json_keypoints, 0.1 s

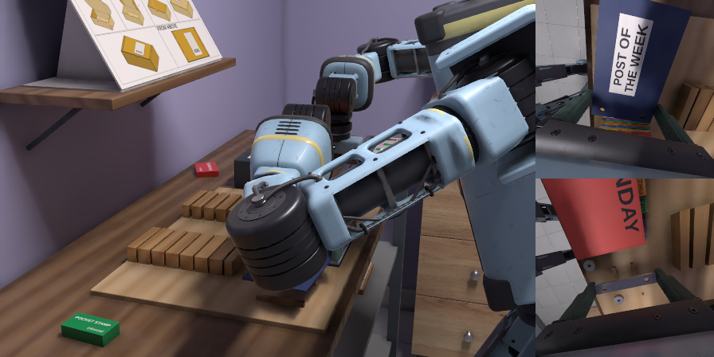R 345 -142 921, 0 0 -100, 100 0 0, 99. L 327 142 922, 0 -1 -100, 99 -12 0, 104. Base. Camera 73 1080 1357, 31 -90 -31, -95 -32 0
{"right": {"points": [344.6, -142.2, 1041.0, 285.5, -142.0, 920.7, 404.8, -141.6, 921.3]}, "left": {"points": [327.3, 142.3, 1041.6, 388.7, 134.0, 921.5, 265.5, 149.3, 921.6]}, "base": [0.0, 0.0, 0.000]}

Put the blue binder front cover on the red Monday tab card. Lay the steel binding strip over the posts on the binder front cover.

{"right": {"points": [344.6, -142.2, 1045.0, 290.6, -142.0, 924.8, 399.6, -141.6, 925.3]}, "left": {"points": [327.3, 142.2, 1046.1, 383.5, 133.9, 926.0, 270.6, 149.4, 926.2]}}
